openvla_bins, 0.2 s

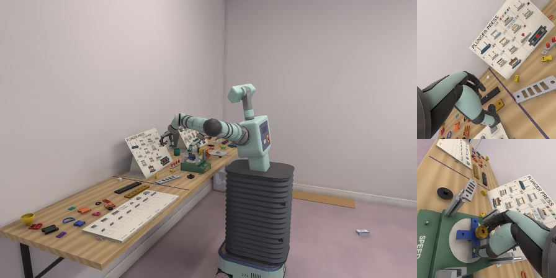R -104 107 2098, 0 98 22, -90 9 -43, 39, tips 13 15 105, 21 68 106, 6 66 106. L -252 49 1730, -1 97 22, 92 9 -38, 21, tips 14 -16 91, 14 -63 91, 6 -37 62. Base. Camera 687, 1 -97 -22

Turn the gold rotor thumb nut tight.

112 130 124 128 124 128 111 128 128 128 128 128 128 128 128 128 128 128 129 128 128 128 68 128 128 128 128 128 128 128 128 128 128 128 128
